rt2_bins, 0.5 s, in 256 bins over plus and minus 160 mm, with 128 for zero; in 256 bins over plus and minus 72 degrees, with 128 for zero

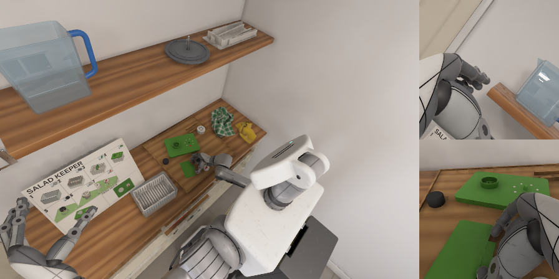R 486 -142 16, 20 53 -82, 94 -35 0, 32, tips 14 18 123, 16 84 124, 7 48 81, -11 43 71. L 362 411 635, 77 -63 -15, -64 -73 -24, 104, tips 9 10 133, 25 -112 135, 6 -113 135, -11 -113 131. Base. Camera 91 331 1083, 35 -52 -78, -70 -70 15

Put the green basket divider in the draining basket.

0 128 128 127 128 128 128 195 129 133 127 129 124 127 128 128 128 128 128 128 128 128 128 128 128 128 0 128 128 128 128 128 128 128 128 128 128 128 128 128 128 128
